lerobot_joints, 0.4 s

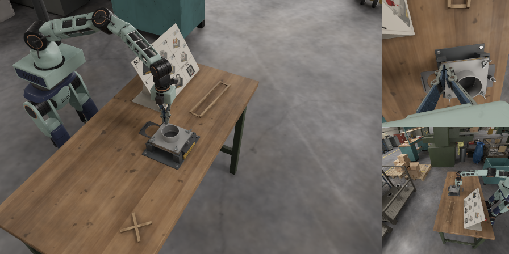R joints -23 71 -52 56 -129 -73 -119, 690 14 100, 1 0 -100, 99 14 1, 2. Torso joints 436. Base. Camera 1295 -865 1140, -33 61 -72, 89 47 -1
{"j1.pos": -22.7, "j2.pos": 70.5, "j3.pos": -52.2, "j4.pos": 56.1, "j5.pos": -128.7, "j6.pos": -72.7, "j7.pos": -118.6, "grip.pos": 2, "t1.pos": 436.3, "forward.pos": 0.0, "left.pos": 0.0, "turn_left.pos": 0.0}

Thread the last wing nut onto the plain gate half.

{"j1.pos": -24.3, "j2.pos": 73.0, "j3.pos": -58.1, "j4.pos": 56.1, "j5.pos": -122.5, "j6.pos": -75.1, "j7.pos": -68.4, "grip.pos": 0, "t1.pos": 436.2, "forward.pos": -0.1, "left.pos": 0.1, "turn_left.pos": 0.0}
